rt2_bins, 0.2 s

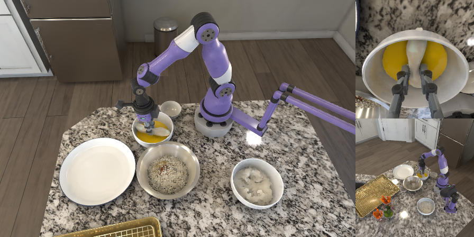R 209 -135 963, -7 13 -99, -89 -47 0, 16. Camera 565 249 1688, -50 -37 -79, -64 77 4

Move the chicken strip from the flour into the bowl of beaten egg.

0 127 128 119 128 128 128 210
